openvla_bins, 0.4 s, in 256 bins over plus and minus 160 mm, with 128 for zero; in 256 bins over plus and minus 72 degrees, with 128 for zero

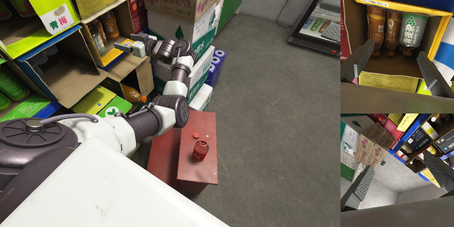R 240 -138 241, -58 -63 52, -68 2 -73, 104. L -198 -316 723, -83 -36 42, -55 63 -55, 90. Camera 1298, 0 -56 -83

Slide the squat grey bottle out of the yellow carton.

128 128 128 119 117 136 255 119 143 129 130 132 111 216
